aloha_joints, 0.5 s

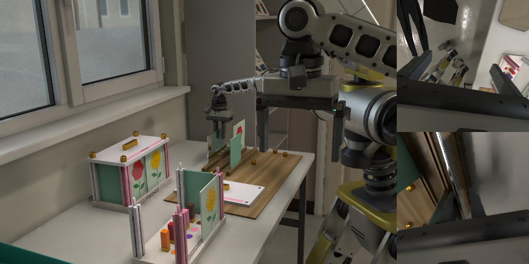R joints 89 99 -105 50 -80 78 -98, 193 -748 123, 0 0 -100, 74 -67 0, 23. L joints 134 59 -101 99 -63 112 -92, 380 301 413, 0 0 -100, 71 -71 0, 110. Torso joints 397. Base. Camera 686 859 626, -23 -93 -28, -97 25 -4
[2.333, 1.031, -1.770, 1.730, -1.100, 1.959, -1.601, 1.00, 1.557, 1.721, -1.825, 0.875, -1.398, 1.364, -1.702, 0.21, 0.397, 0.000, 0.000, 0.000]

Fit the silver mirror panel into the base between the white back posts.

[2.333, 1.033, -1.770, 1.731, -1.100, 1.959, -1.602, 1.00, 1.562, 1.731, -1.778, 0.887, -1.435, 1.400, -1.694, 0.00, 0.397, 0.000, 0.000, 0.000]
